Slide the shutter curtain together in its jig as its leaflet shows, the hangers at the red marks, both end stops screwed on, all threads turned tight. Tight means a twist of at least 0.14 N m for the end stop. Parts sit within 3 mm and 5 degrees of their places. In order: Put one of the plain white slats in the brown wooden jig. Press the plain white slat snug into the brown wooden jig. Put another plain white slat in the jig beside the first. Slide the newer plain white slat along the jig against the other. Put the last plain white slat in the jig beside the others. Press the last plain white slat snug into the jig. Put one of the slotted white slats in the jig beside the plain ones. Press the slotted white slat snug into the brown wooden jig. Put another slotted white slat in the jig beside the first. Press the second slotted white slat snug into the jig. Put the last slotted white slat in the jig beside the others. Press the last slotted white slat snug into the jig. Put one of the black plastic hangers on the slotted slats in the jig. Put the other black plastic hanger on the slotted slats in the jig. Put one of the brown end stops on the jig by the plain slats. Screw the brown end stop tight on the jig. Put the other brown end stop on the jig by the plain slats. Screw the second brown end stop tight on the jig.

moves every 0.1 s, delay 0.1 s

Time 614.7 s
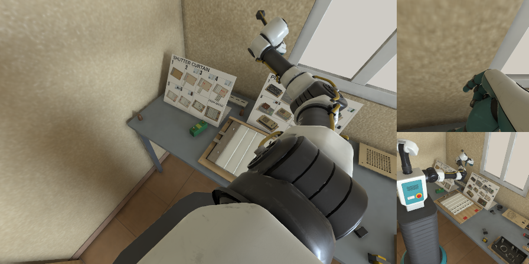C554 R577604438486591540588493548050t515502625i515591626m506543575r490540566l479539560e573577326 E458554

B486468558
B487472553
B488474548
B490477541
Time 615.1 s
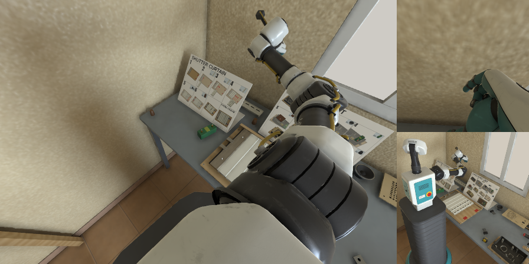C555 R576605437486591540588493548050t515502625i515591626m506543575r490540566l479539560e573577327 E458554

B491480536
B492484530
B494487523
B496491516
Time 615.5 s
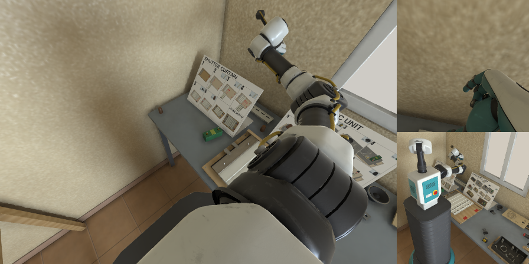C555 R576604437486591540588493548050t515502625i515591626m506543575r490540566l479539560e573577326 E458554

B498495509
hold
hold
hold
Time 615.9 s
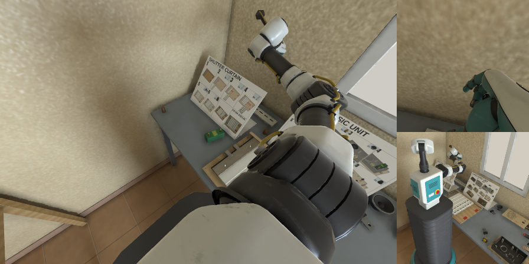C555 R576604437486591540588493548050t515502625i515591626m506543575r490540566l479539560e574576325 E458554

hold
hold
R502501500497501502500
R502504502495502505500
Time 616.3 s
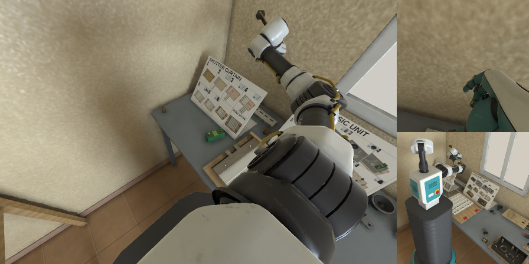C554 R577604438486591540588493548050t515502625i515591626m506543575r490540566l479539560e574577326 E458554

R503508502496499507500
R506509501499495508500
R509507499503493506500
R508504497505493505500
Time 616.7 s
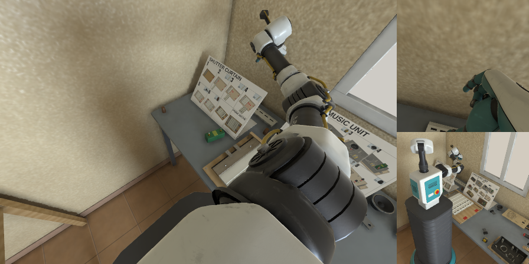C555 R578608439477591535587503549050t515502625i515591626m506543575r490540566l479539560e571578328 E458554

R504502495505494503500
R500499496
R498498497
hold
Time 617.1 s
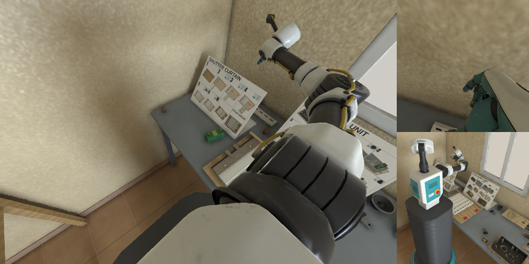C554 R580610439470588538583504556050t515502625i515591626m506543575r490540566l479539560e579569324 E458554

hold
hold
R500506499500498501500
R499514502499497502500
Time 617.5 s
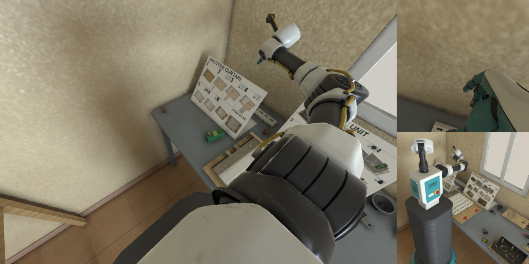C554 R580610439470588538583504556050t515502625i515591626m506543575r490540566l479539560e579570324 E458554

R498521502499496503500
R499521501499496502500
R504522497500496502500
R506523494500496502500
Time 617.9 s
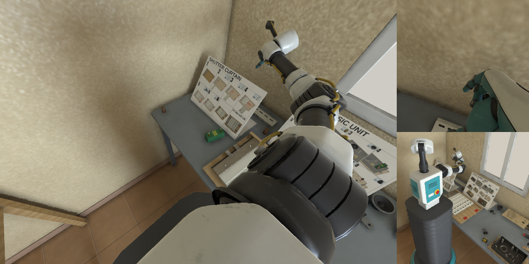C554 R580617441465587535579508560050t515502625i515591626m506543575r490540566l479539560e573578326 E458554

R510526489500496502500
R512529486500495502500
R515530482500495502500
R515529481500496502500
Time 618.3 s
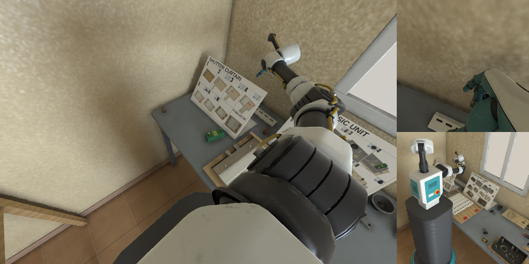C554 R583629438460586532575510566050t515502625i515591626m506543575r490540566l479539560e575580324 E458554

R516527480500497501500
R516527478500498500500
R516525477500498500500
R516524477501499499500
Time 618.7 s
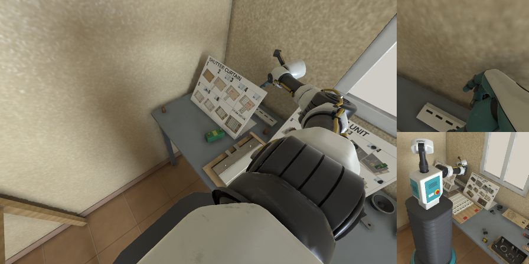C554 R590642431457585530571512569050t515502625i515591626m506543575r490540566l479539560e579580319 E458554

R515523477502501498500
R513521478502503497500
R508514483502505496500
R501505491502506496500
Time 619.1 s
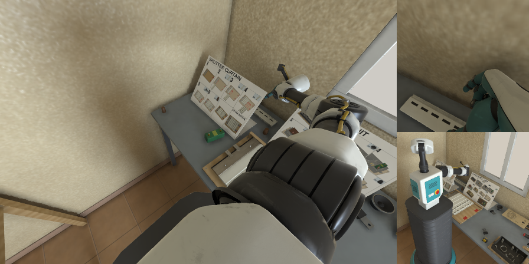C554 R597653423459586532572509569050t515502625i515591626m506543575r490540566l479539560e584580314 E458554

R495498498503507496500
R492495501503508496500
R493495501502506497500
hold
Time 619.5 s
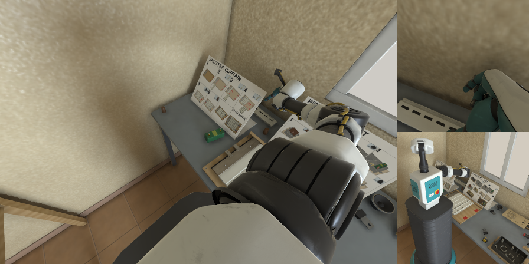C554 R597654422469587539579502561050t515502625i515591626m506543575r490540566l479539560e584584311 E458554

hold
hold
hold
hold
R498497497
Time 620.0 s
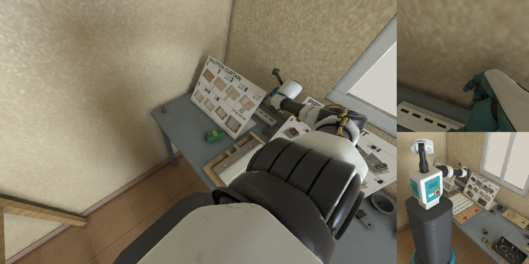C554 R597654423469587540580501560050t515502625i515591626m506543575r490540566l479539560e584584311 E458554

R498496496
R498496496
hold
hold
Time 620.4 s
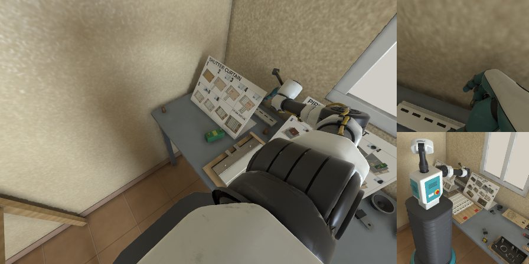C554 R597654422469587540580501560050t515502625i515591626m506543575r490540566l479539560e585583311 E458554

hold
R499499497
R499505497e499510500
R499513497e499518500
R499522498e496528501
R498524499e494532501
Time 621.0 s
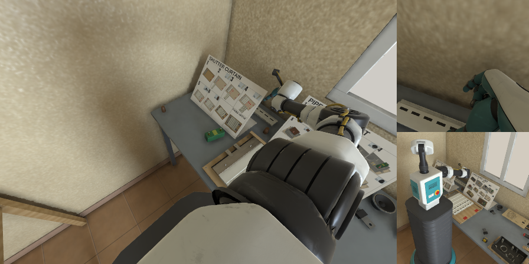C555 R597654422469587539580501560050t515502625i515591626m506543575r490540566l479539560e585585311 E458554

R498522499e496528501
R498520498e498524501
R498519498e499523502
R498518498e499522502
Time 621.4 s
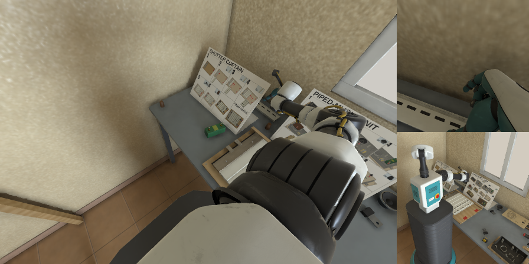C555 R598655421469587539580501560050t515502625i515591626m506543575r490540566l479539560e585585310 E458554

R499518498e499521502
R499517498e500519502
R499515497e502515502
R498509498e504507503
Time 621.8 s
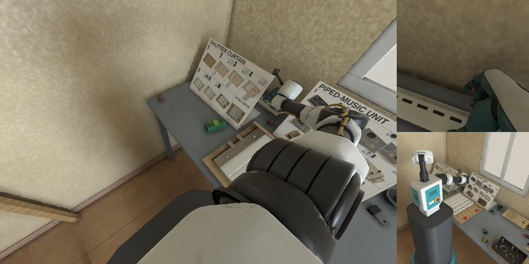C556 R599655419469587539580501560050t515502625i515591626m506543575r490540566l479539560e587583310 E458554

hold
R498497498
hold
hold
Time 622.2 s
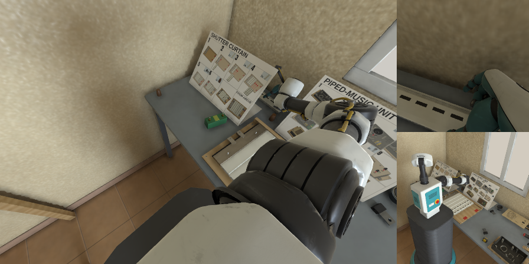C556 R600652419469587540580501560050t515502625i515591626m506543575r490540566l479539560e589578310 E458554

hold
R494504496t500501500i500501500
R490510494501500499500t500507500i500494500m500500498r500500499l500500499
R491514494t500502500i500499500m500500499r500500501
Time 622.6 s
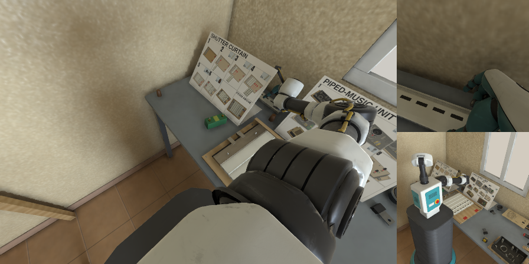C556 R599653419469587540580501560050t515502625i515591626m506543575r490540566l479539560e588579309 E458554

R494512496t501508500i501493500m500500499r500500499
R497511497t500498500i500502500m500500501r500500501
R498510497l500500501
R499506498
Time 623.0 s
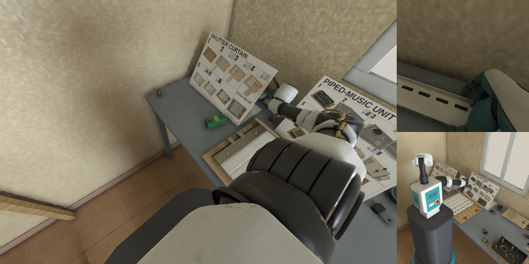C556 R597659418470586540580500560041t515508625i515586626m506543574r490540566l478539559e586587308 E458554

R498501498
hold
Rt499504500i500498500
hold
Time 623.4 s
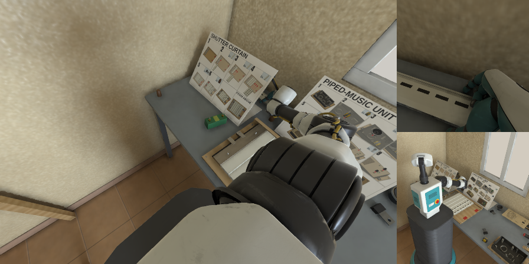C556 R597661418470586540580500560047t516504625i515590626m506543574r490540567l478539560e584590307 E458554

hold
Rt499504500i500498500
hold
Ri500498500
Rt499503500i500497500
Rt499503500
Rt499503500i500497500
Rt499498500i500497500
hold
Ri500497500
Ri500497500
Ri500497500
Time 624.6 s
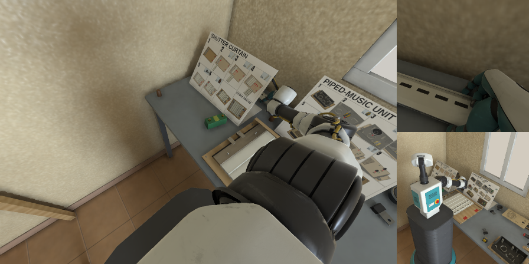C556 R597661418470586540580500560040t516508625i515583626m506543574r490540567l478539560e584590307 E458554

Ri499496500
hold
Ri500495500
hold
Ri500494500
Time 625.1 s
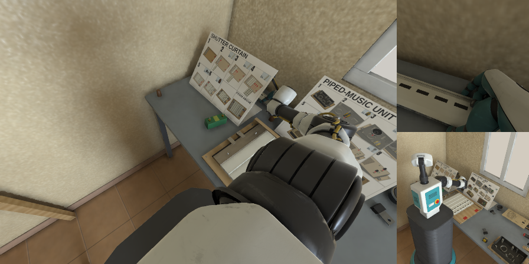C556 R597661418470586540580500560039t515507625i515579626m506543574r490540567l478539560e584590307 E458554

Rt500511499i501489498m500500499r500500498l501500499
Rt501524497i502478495m500500497r500500497l501500497
Rt502534494i504470491r500500497
R499497499i503471492m500500497r500500497l501500497
R500492499t501535493i503469491m500500497r500500497
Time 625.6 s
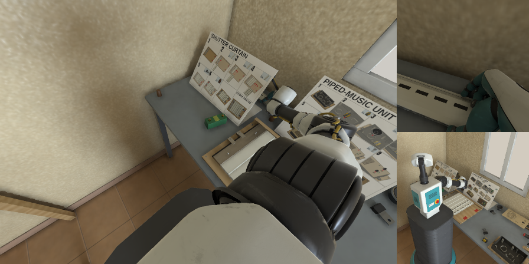C556 R597661418470586540580500560036t516509624i516576625m506543572r490540563l479539557e584590307 E458554

R500487499t502535493m500500497r500500497l500500498
R501482499m500500497r500500497l500500498
R502480500
R504480501m501500497r500501497l500501498
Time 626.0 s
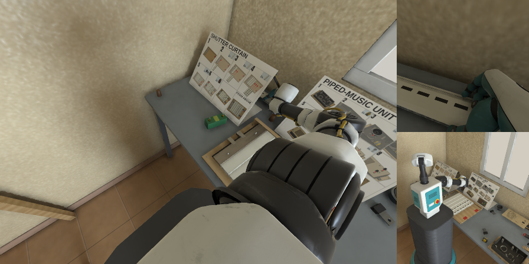C556 R598657418470586540580500560036t515509624i514577625m506543568r490540560l479540554e586585308 E458554

R504483501
R502488499t502534493m500500497l500501498
Ri505468491m500501498r499501499l500501498
hold
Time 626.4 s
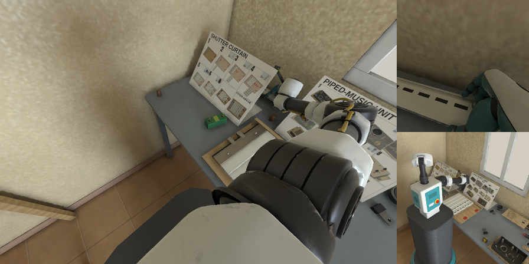C556 R599652419470586540580500560036t515509624i514577625m507544564r490541557l479541552e589578309 E458554

hold
R499495498m500501499r500501499
R499489498e498498499
R499481498e498492498
R498472497e500482498
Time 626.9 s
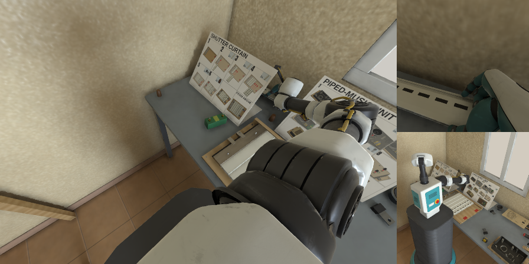C556 R599651419470586540580500560036t515509624i514577625m507545563r490542556l478541551e589577310 E458554

R498469495e502475499
R499469496e501477499
R499472497e499482498
R499476497500501500500e498486497
